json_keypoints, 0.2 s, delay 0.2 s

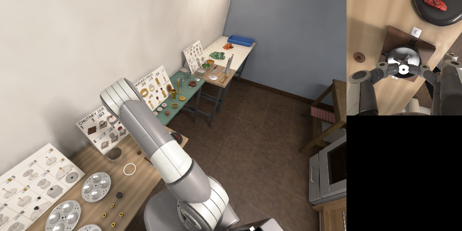R 495 16 54, 0 -1 -100, -64 -77 1, 18, tips 0 -23 157, 30 103 173, 0 18 159, -30 98 176. Base. Camera 11 122 975, 61 -30 -74, -44 -90 0
{"arm": {"points": [495.4, 16.7, 173.7, 507.2, 30.5, 53.6, 483.1, 1.7, 53.8], "thumb": [0.0, -22.8, 157.4], "index": [30.3, 103.2, 173.2], "middle": [0.0, 18.0, 159.4], "ring": [-30.3, 97.9, 175.6]}, "base": [0.0, 0.0, 0.000]}

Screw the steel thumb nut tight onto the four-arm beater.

{"arm": {"points": [495.0, 18.2, 172.5, 505.7, 18.3, 52.4, 482.9, 17.4, 52.6], "thumb": [0.0, -16.9, 154.1], "index": [30.3, 108.1, 169.9], "middle": [0.0, 7.7, 154.9], "ring": [-30.3, 97.5, 175.8]}, "base": [0.2, 0.0, 0.000]}
